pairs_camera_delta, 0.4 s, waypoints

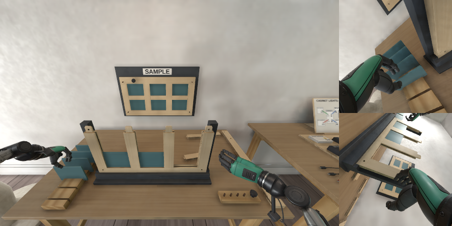R 289 218 531, 12 -14 98, -98 -14 10, 67, tips 15 6 124, 21 88 126, 4 87 126, -13 88 122, -28 90 109. L -571 270 613, 1 89 45, -3 45 -89, 26, tips 15 -26 124, 24 -68 126, 6 -67 125, -10 -40 66, -21 -39 59. Base. Head 0 24. Camera 1423, 0 -90 -45

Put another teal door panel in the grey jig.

R: position x=+0 y=+0 z=+0 grip=+1 index index_x=+0 index_y=+1 index_z=+0 middle middle_x=+0 middle_y=+1 middle_z=+0 ring ring_x=+0 ring_y=+1 ring_z=+0 little little_x=+0 little_y=+0 little_z=+0 | L: position x=-1 y=+14 z=+8 rotation rx=+0.1 ry=-0.2 rz=+0.5 thumb thumb_x=+0 thumb_y=+0 thumb_z=+0 index index_x=+0 index_y=+0 index_z=+0 middle middle_x=+0 middle_y=+0 middle_z=+0 ring ring_x=+0 ring_y=+0 ring_z=-1 little little_x=+0 little_y=+0 little_z=+0 | base forward=+0 left=+0 turn_left=+0.0
